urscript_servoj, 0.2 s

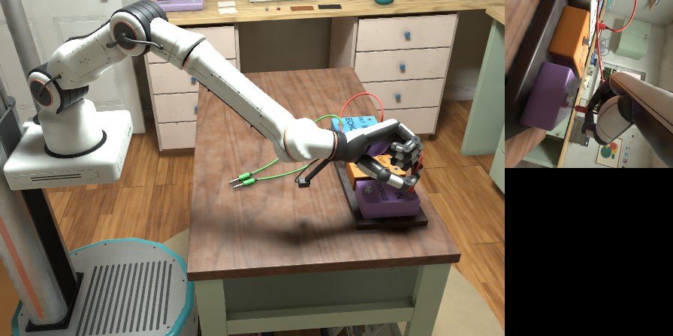R joints 31 53 71 100 42 152, 888 -362 971, 76 -51 -40, 59 80 10, 0, tips 23 55 154, 26 76 156, 9 62 101, -14 57 90, -30 55 81. Torso joints 496. Camera 492 -1195 1605, 3 82 -57, 100 -6 -3
servoj([0.5396, 0.9261, 1.2325, 1.7424, 0.7385, 2.6578])
rq_move(255)
set_thumb([0.023, 0.055, 0.154])
set_index([0.026, 0.076, 0.156])
set_middle([0.009, 0.062, 0.101])
set_ring([-0.014, 0.057, 0.090])
set_little([-0.030, 0.055, 0.081])
set_torso([0.496])

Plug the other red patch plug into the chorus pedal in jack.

servoj([0.5384, 0.9513, 1.2364, 1.7648, 0.7422, 2.6221])
set_thumb([0.027, 0.075, 0.143])
set_index([0.031, 0.056, 0.144])
set_middle([0.009, 0.062, 0.096])
set_ring([-0.014, 0.057, 0.086])
set_little([-0.029, 0.056, 0.077])
